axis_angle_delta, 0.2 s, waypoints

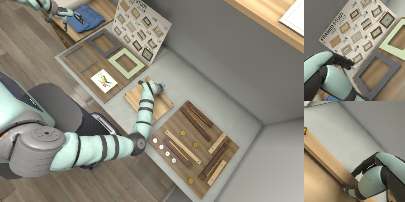R 560 -268 38, 0 0 -100, 98 -20 0, 8, tips 13 27 104, 13 59 105, 6 37 54. L 447 285 245, 0 -1 -100, -99 17 0, 81, tips 13 10 103, 18 -89 104, 3 -89 105. Base. Camera 200 -437 871, 32 17 -93, 66 -75 8

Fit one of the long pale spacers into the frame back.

right position: 0.0 0.1 0.7; rotation: 0.14 -0.09 -0.99 0.5; gripper: 0.0; thumb: 0.1 1.2 -0.4; index: 0.1 -1.2 -0.4; middle: 0.0 0.1 -0.1
left position: 0.1 0.0 0.1
base: 0.0 0.0 0.0
